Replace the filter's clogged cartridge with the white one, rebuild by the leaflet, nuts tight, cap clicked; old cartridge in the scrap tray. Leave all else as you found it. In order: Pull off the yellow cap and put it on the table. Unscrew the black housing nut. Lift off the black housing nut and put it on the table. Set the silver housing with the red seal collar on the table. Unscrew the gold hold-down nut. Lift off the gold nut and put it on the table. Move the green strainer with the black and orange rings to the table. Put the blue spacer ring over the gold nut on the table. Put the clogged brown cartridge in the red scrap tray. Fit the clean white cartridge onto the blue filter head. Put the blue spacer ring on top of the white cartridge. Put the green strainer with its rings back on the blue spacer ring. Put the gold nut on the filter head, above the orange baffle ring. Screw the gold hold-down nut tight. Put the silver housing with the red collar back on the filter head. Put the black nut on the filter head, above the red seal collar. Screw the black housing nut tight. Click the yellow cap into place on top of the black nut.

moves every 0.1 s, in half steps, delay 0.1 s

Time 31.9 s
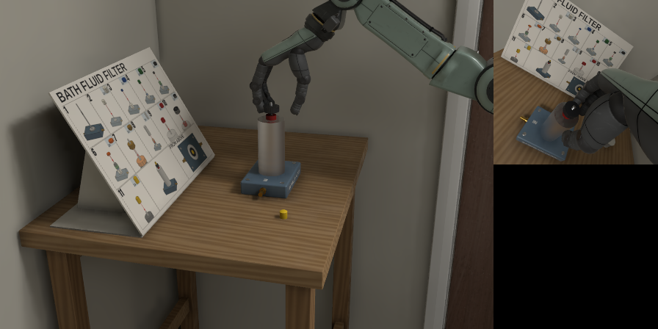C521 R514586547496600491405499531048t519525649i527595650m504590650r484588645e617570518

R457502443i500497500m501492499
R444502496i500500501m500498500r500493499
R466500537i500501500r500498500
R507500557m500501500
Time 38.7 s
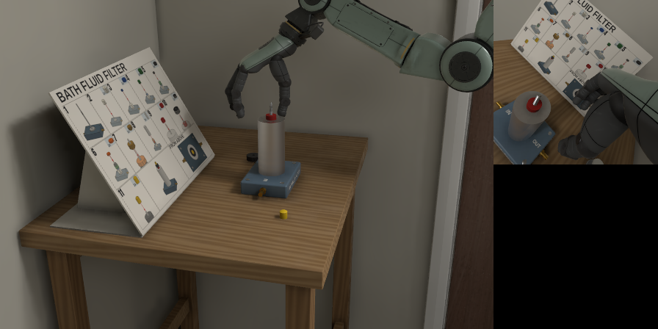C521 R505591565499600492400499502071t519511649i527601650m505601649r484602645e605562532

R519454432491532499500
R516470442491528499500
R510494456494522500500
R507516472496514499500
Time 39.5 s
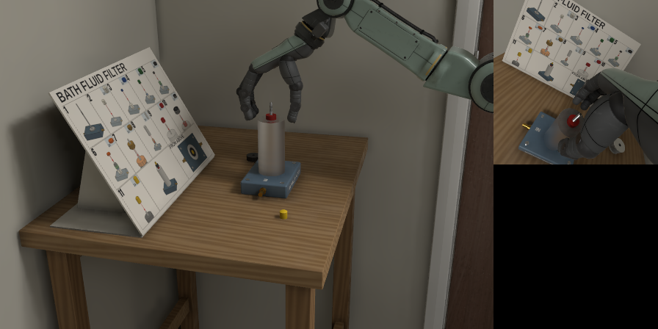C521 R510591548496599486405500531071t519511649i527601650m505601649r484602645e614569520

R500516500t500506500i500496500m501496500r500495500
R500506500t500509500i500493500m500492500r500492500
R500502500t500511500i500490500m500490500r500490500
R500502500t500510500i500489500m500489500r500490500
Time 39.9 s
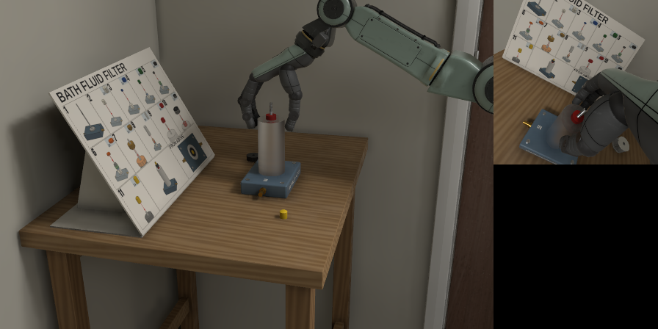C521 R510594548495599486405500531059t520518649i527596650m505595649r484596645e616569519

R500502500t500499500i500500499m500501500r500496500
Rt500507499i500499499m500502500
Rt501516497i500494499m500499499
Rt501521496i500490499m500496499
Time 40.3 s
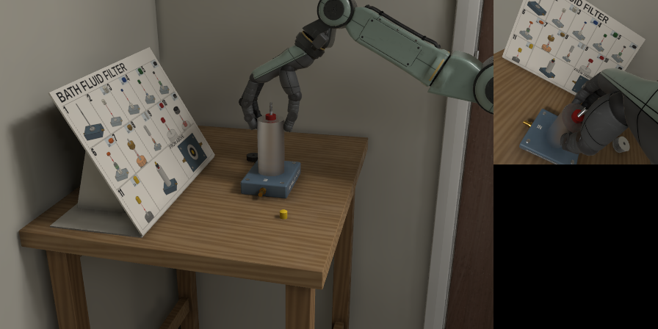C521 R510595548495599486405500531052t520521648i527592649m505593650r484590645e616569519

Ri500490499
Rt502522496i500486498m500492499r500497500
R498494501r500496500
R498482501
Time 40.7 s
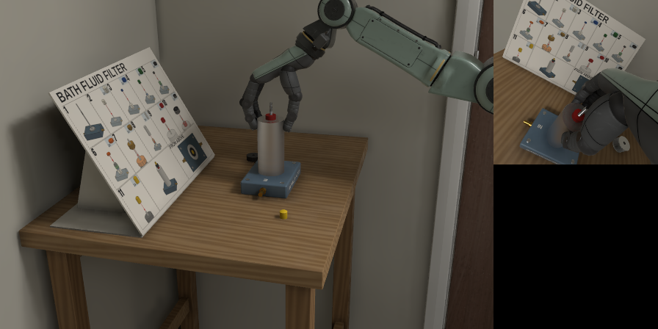C521 R510595548495599486405500531049t519523648i528591650m505591649r484588645e617569519

R498462501
R498440501
R498422501
R498406501
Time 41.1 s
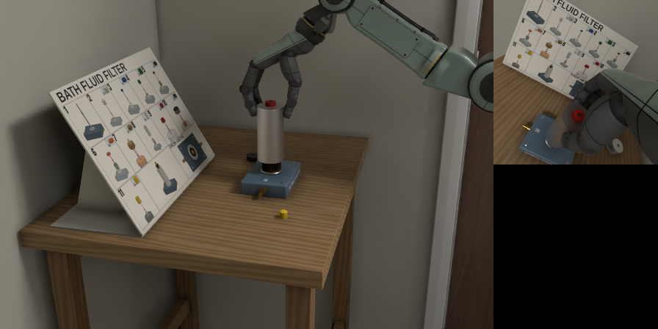C521 R510585548495599486405500531049t519523648i528591650m505591650r484586645e614568520

R498396501
R500394500
R500400500
R500412500
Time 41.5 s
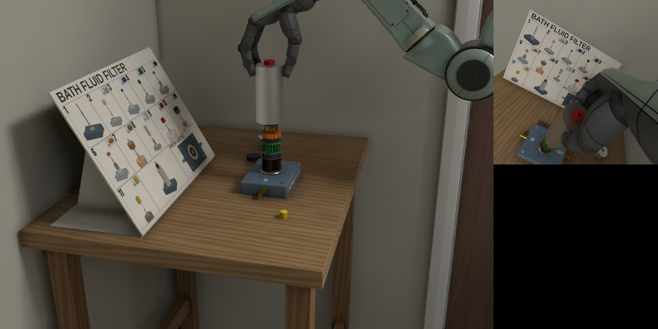C521 R510563548495599486405499531049t519523648i528591650m505591650r484586645e605564524

R501430496
R495456487
R491480474499498498500
R486504454
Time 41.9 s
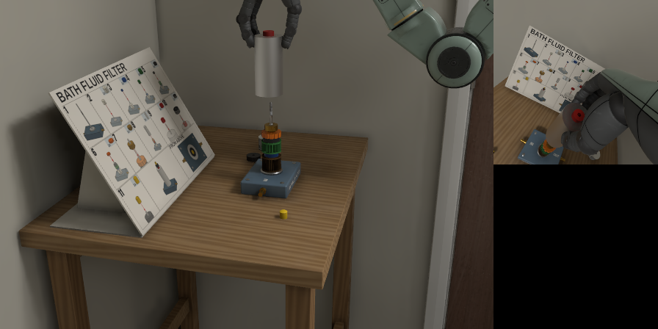C521 R509551546495599486405500531049t519523648i528591650m505591650r484586645e596558527

R483528438500498500500
R479548427
R477556423500498500500
R477562423
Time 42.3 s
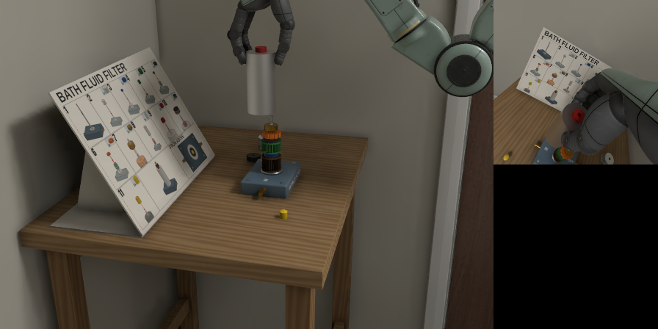C521 R505559532496599486404500529049t519523648i528591650m505591650r484586645e597560520

R479566427501498502500
R480570431
R480572431498498501500
R481574433498498501500
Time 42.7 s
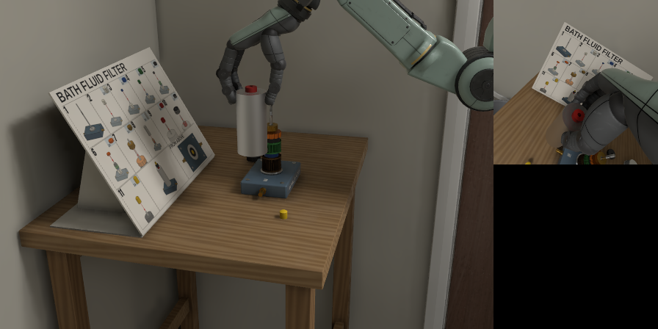C521 R500574516496599486404500528049t519523648i528591650m505591650r484586645e603565511

R480574437501498502500
R482578443
R485576452
R490566465
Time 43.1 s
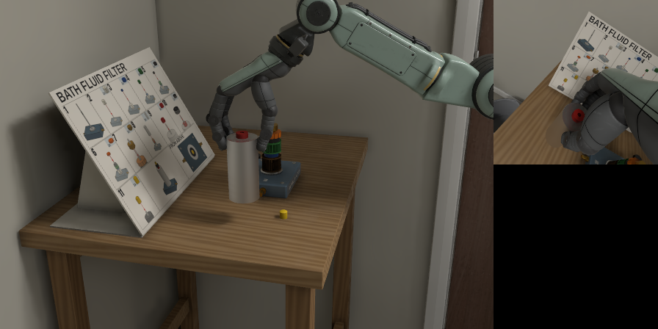C521 R496591502497599486404501526049t519523648i528591650m505591650r484586645e607567506

R495554480499498503500t502513498i499492499m501496499
R497534492t500502500i500499500m500499500
R500518500t500499500i500501500m500501500r500501500
R501506502
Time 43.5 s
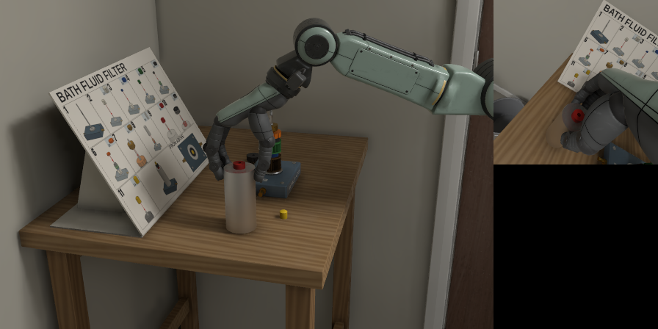C521 R495602498496599486403500525051t520522649i528592650m505591650r484586645e610568504

R501502502t500500499i500501500m500501500r500502500
Rt500499500i500501500m500501500r500502500
Rt500496500i500504500m500504500r500504500
Rt500491500i500507500m500507500r500510500
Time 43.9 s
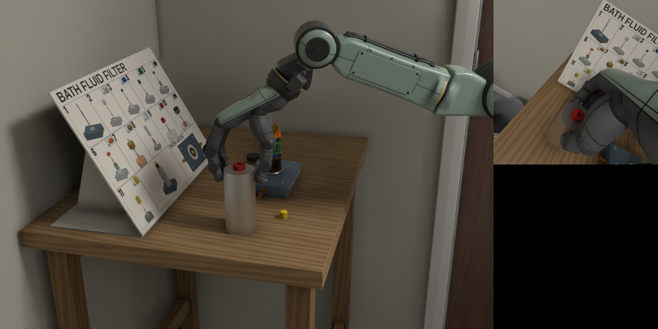C521 R495602498496599486403500525054t520520648i528594650m505593650r484588645e611568504

Rt500490500i499508500m500509500r500513500
Rt500494500i499505500m500506500
hold
hold
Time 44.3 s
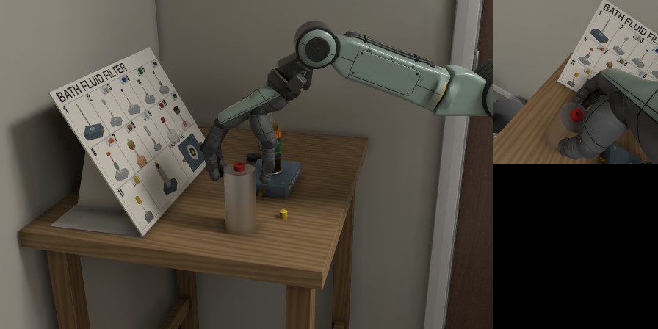C521 R495602498496599486403500526072t520511648i527602650m505602650r484601645e611568504

R500482500
R500460500
R501440504
R503430509
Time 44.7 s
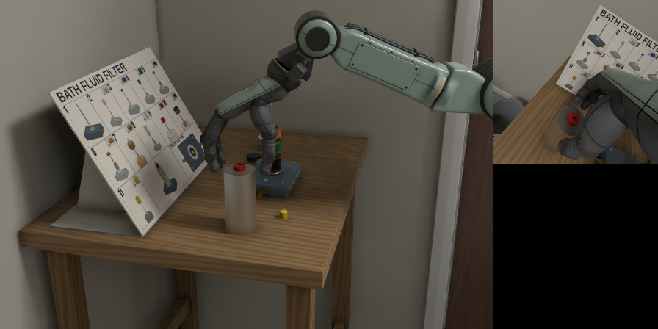C521 R495597498496599486403500526072t520511648i527602650m505602650r484602645e610568504

R506428530501502497500
R514432552
R519444574
R525456589502502499500t500504500i500499500m500499500r500499500
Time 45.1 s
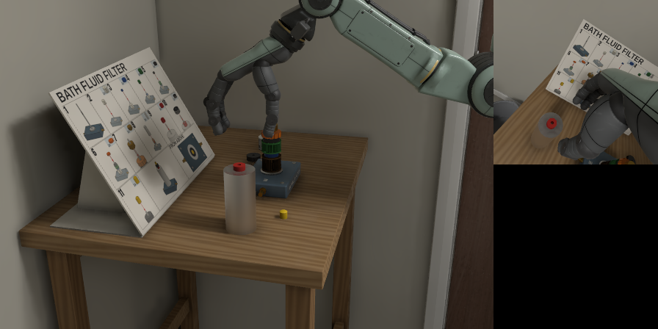C521 R497581507496599486404500527072t520511648i527602650m505602650r484602645e606566506

R527470596t500507500i500496500m500495500r500495500
R527480596503502497500t500510500i500492500m500492500r500492500
R527492596503502497500t500511500i500490500m500490500r500490500
R528504598504502499500t500510500i500489500m500489500r500490500
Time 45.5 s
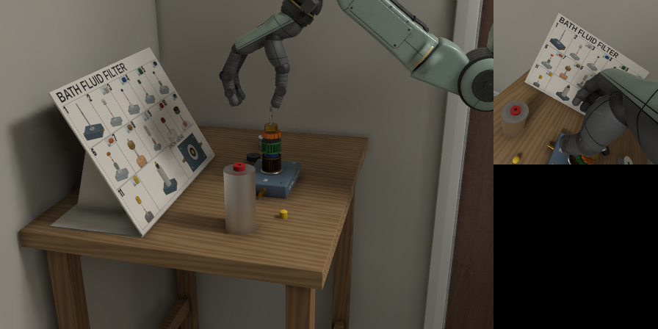C521 R503575528496599488404500528058t520519648i527596650m505596650r484596645e605566514

R527520596t500508500i500489500m500493500r500495500
R526534593502504499500t500501500i500495500m500495500r500495500
R523550577t500502500i500497500m500496500r500496500
R519564559504502499500t499500500i500498500m500499500
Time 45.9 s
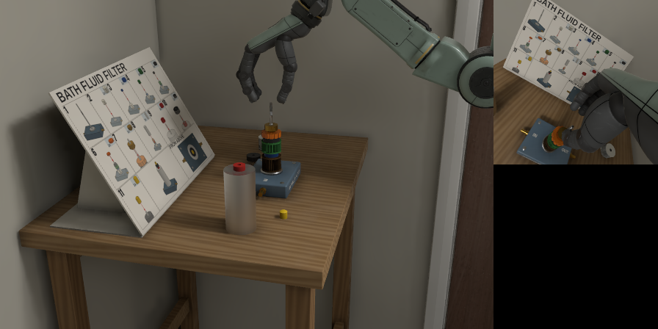C521 R509581549497599489405500530040t520526648i527585650m505586650r484587646e609566521

R511566537t500508499i500494499m500498499
R506558517t500501500i500499500m500499500
R502536506i500502500
Ri500503500
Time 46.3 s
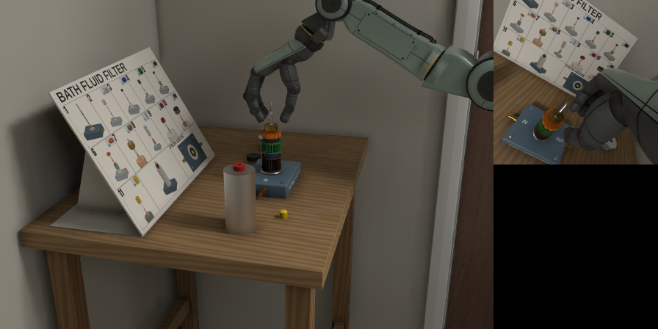C521 R511594556498599490405501530034t520530648i527582650m505584650r484585645e614568522

R500502500t500499500i500501500
hold
R502500499
R521500493
R541500484
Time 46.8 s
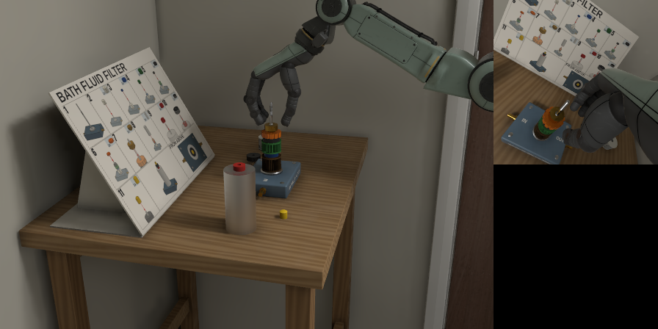C521 R511595557497600491405500530036t519528648i527584650m505584650r484585645e615569521

R522498454
R488498422
R469500399
R470504390i502489499
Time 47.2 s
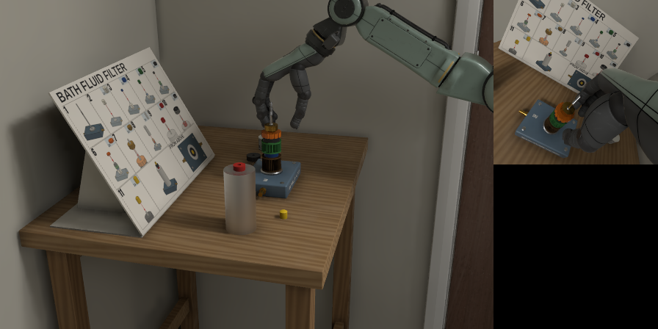C521 R515594548496600491405499531041t519528648i525594651m505584650r484585645e620571517

R457504426m502491498
R442502484i500499500r502492499
R463498547
R505500587i500501500
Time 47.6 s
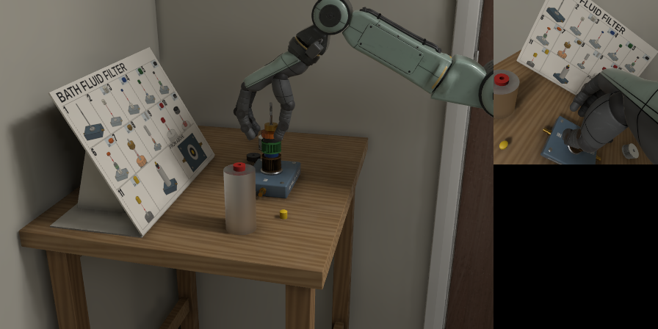C521 R505595534497600492405500530036t519528648i527583650m505584650r484585646e614569514

R530500600
R539496592
R549496557
R555500506t498503500
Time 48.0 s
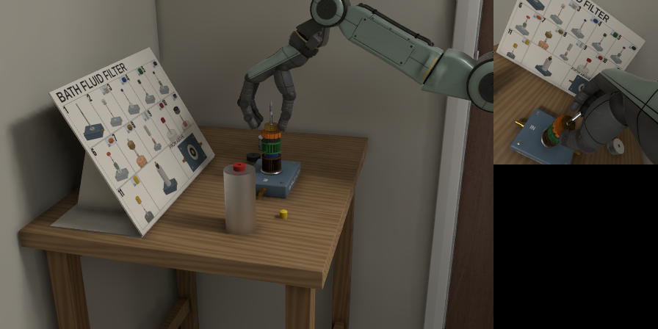C521 R509595554497600490405500530039t521526649i527584650m505583650r484584646e614568521

R529504456
R489500419
R468500397
R470504390i501489499
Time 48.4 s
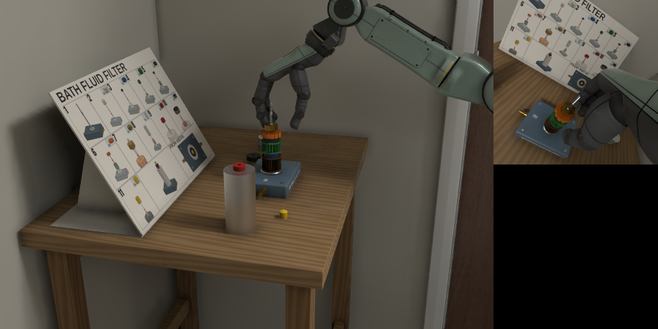C521 R515594548496600491405499531041t519528649i526593651m505583650r484584646e620571517

R460504429m501491498
R442500484i500499500
R463498545i500501500m499500500
R504500585m500501500
